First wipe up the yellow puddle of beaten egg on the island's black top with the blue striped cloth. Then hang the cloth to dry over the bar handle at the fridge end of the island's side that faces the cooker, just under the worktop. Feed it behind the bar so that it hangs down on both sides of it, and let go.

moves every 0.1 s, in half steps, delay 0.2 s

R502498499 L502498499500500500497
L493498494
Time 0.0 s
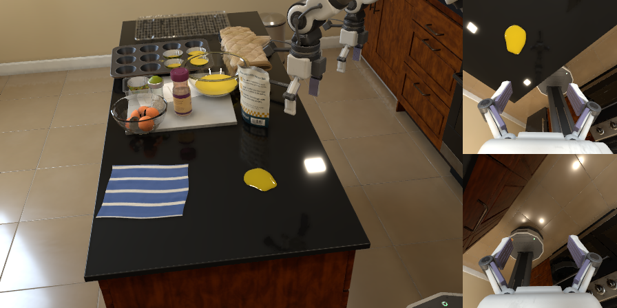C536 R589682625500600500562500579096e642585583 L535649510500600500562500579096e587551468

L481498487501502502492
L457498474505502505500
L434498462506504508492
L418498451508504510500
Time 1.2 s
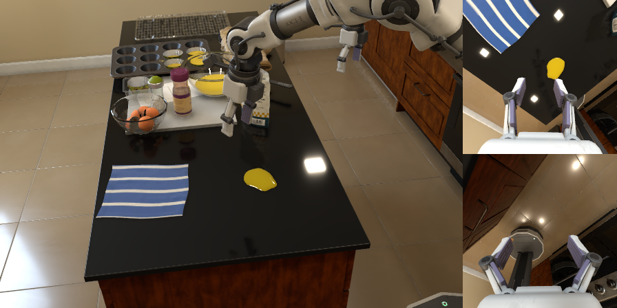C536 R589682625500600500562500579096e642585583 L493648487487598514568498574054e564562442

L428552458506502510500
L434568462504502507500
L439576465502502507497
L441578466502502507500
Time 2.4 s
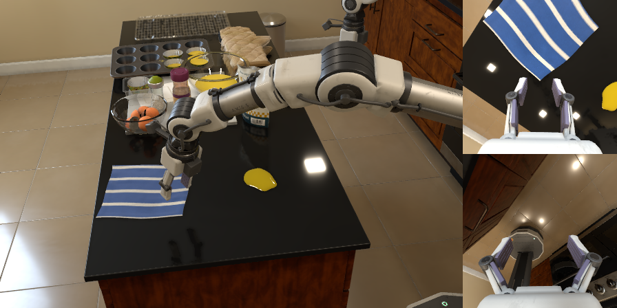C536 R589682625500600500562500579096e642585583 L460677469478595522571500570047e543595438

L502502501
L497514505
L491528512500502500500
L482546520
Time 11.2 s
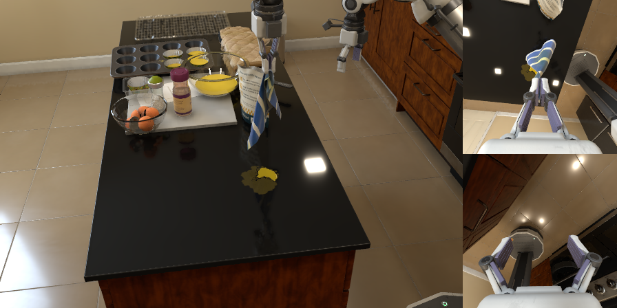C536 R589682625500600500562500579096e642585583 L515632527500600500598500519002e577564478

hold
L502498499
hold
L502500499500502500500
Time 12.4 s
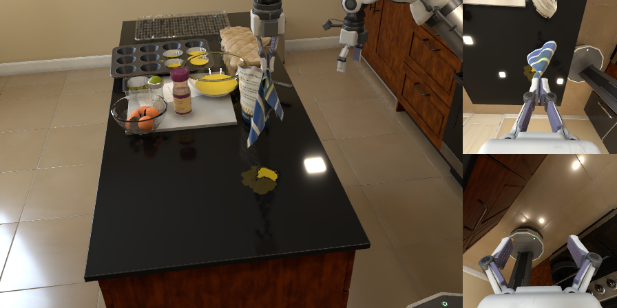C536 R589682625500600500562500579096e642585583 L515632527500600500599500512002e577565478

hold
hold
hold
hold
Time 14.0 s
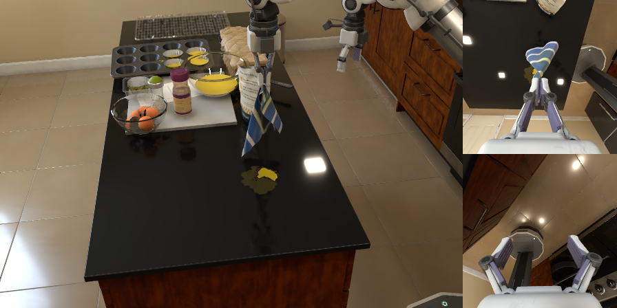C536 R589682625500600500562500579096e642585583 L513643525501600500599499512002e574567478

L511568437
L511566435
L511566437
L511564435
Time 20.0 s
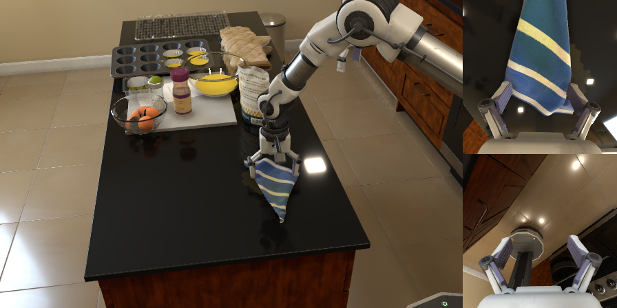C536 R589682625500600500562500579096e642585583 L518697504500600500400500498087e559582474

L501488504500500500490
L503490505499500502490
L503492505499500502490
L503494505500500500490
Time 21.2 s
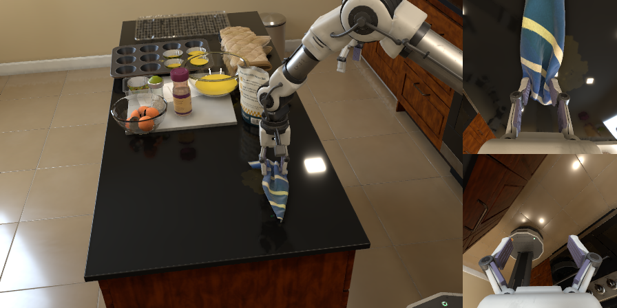C536 R589682625500600500562500579096e642585583 L518694507500600500400500498033e561581475

L501502498500500500490
L501502498500500500491
L501502498499500502492
L497502497
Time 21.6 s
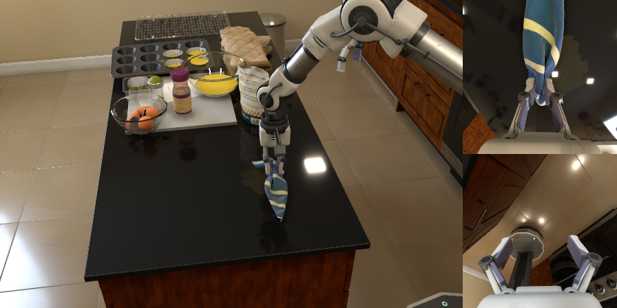C536 R589682625500600500562500579096e642585583 L518694507500600500400500498013e561581475

L491502496
L481502495
L474502495
L475504502
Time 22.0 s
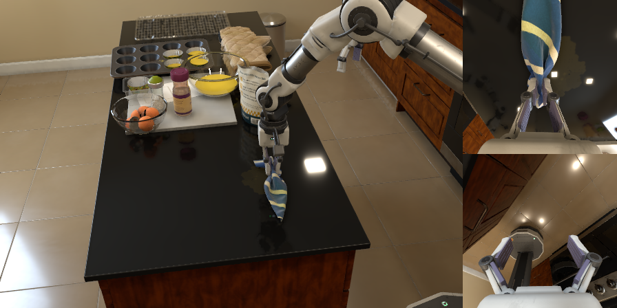C536 R589682625500600500562500579096e642585583 L517694506500600500400500498009e560581475

L477504510
L481502524
L486502531
L489504534
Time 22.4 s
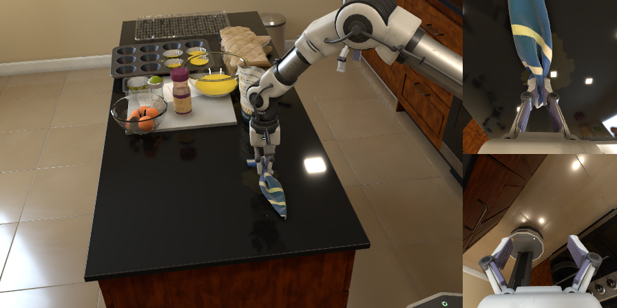C536 R589682625500600500562500579096e642585583 L512694508500600500400500498009e558584474

L489502532
L494502523
L496504515
hold
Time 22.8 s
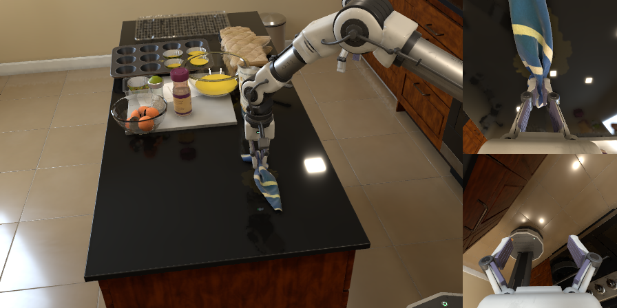C536 R589682625500600500562500579096e642585583 L509694515500600499400500498009e559588479

hold
hold
L504490493502506501500
L507472487500512500500
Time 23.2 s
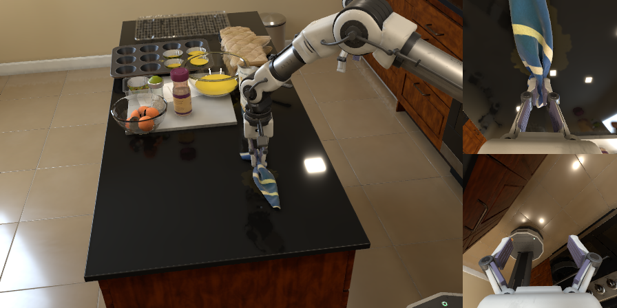C536 R589682625500600500562500579096e642585583 L509694516500600500400500498009e559590480

L514442477500524500500
L521416468500532500495
L525400461500538500500
L527398460501542498500
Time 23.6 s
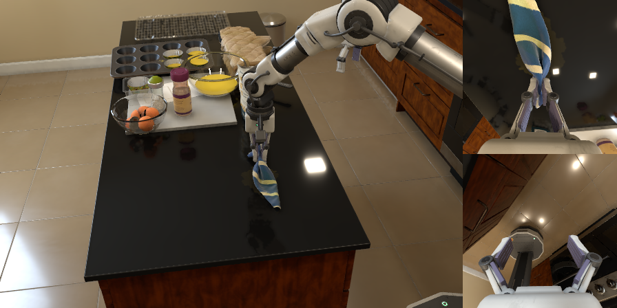C536 R588682625500600500562500579096e642585583 L510687513500600500401500511008e560584478

L533404463501544496500
L542418466502546494500
L557434472504548491500
L571446475506550487500
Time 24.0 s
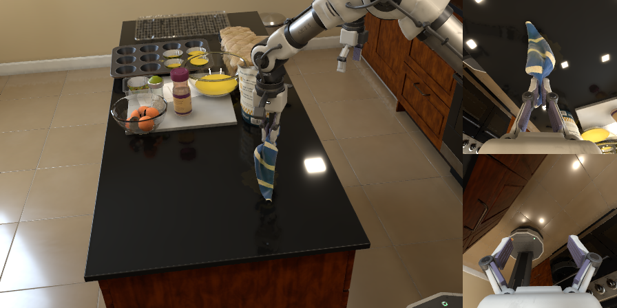C536 R589682625500600500562500579096e642585583 L516667505501600501408500540006e567567467

L578452477506550485500
L580454478505552483500
L582456478503554482500
L582458478503552482500
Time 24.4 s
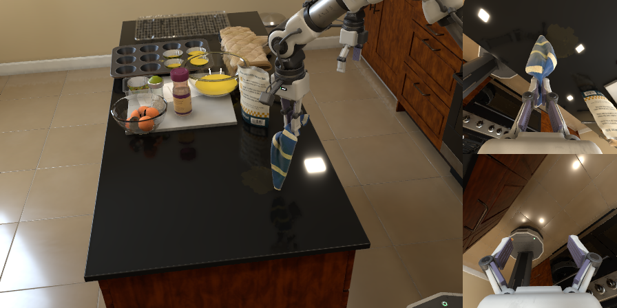C536 R589682625500600500562500579096e642585583 L530656500509599504428504569006e575556459

L584460479503550482500
L588466480503548480500
L597480484504540478500
L606492491506532477500
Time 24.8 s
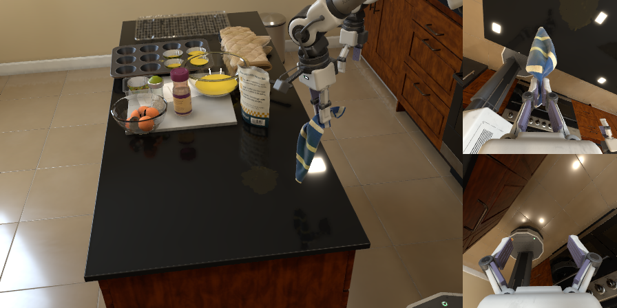C536 R589682625500600500562500579096e642585583 L547648495521598500458509590006e584548455

L609500494508526477500
L609508496509522475500
L592522495508518477500
L573540497505514481500
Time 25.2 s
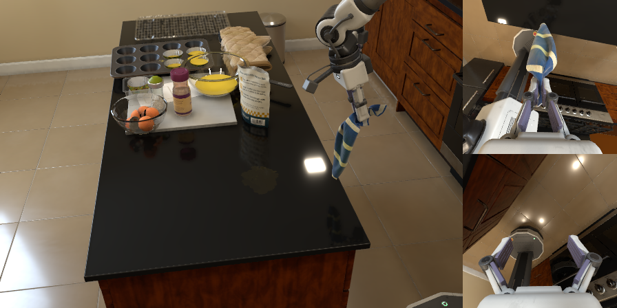C536 R589682625500600500562500579096e642585583 L569647493535594497481510598006e594543457

L542558499504508486500
L519570499503502490500
L505560497
L501538496502500499500
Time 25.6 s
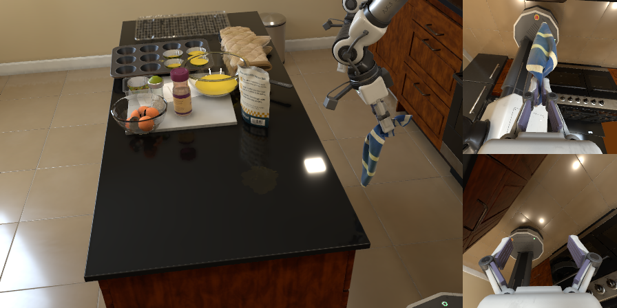C536 R589682625500600500562500579096e642585583 L581656493546589497490509599006e596545464

L503516497
hold
hold
hold
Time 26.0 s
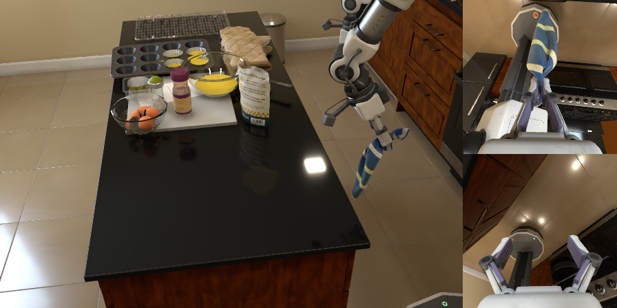C536 R589682625500600500562500579096e642585583 L581664493548588498489508599006e589549467

hold
hold
hold
hold
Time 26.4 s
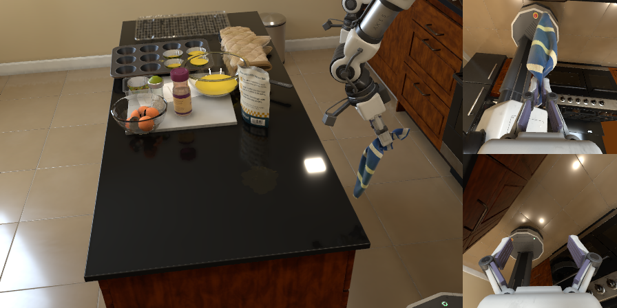C536 R589682625500600500562500579096e642585583 L581664493547588498489508599006e590549467

hold
hold
hold
hold
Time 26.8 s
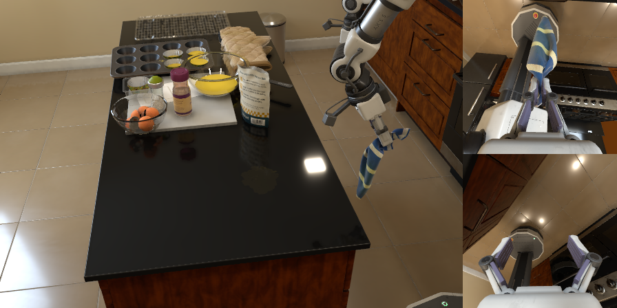C536 R589682625500600500562500579096e642585583 L581664493547588498489508599006e590549467

hold
hold
hold
L495510497498502499500
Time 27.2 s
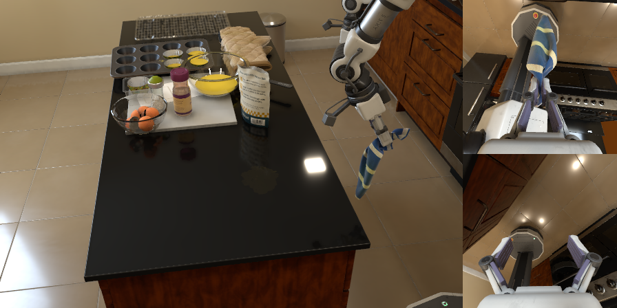C536 R589682625500600500562500579096e642585583 L581664493547588498489508599006e590549467

L485524496
L473540493
L467552491498500499500
L467558491
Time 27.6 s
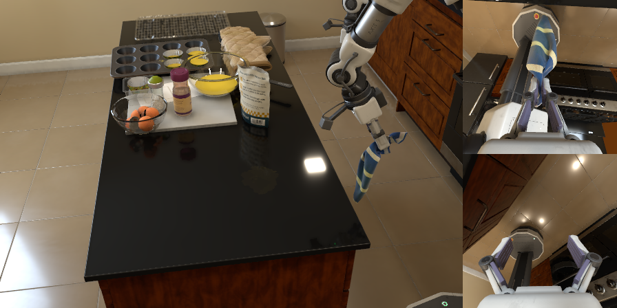C536 R589682625500600500562500579096e642585583 L579667492548588497490509599006e587551468

L469560494
L476562496
L485562496
L490562497
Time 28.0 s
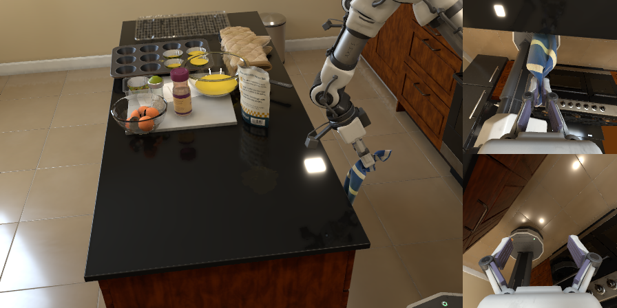C536 R589682625500600500562500579096e642585583 L572680491549587496490510599006e574561468

L494562498
L497560497499502504500
L497558497498502508500
L499552498494502515500
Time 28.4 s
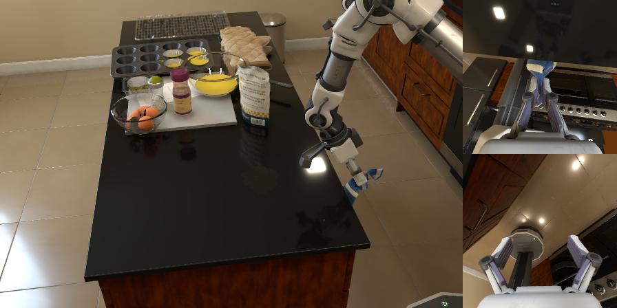C536 R589682625500600500562500579096e642585583 L569693491548587496490510599006e566571472

L498548499492504523500
L499544498488504528500
L499542498488504528500
L498538499490504528500
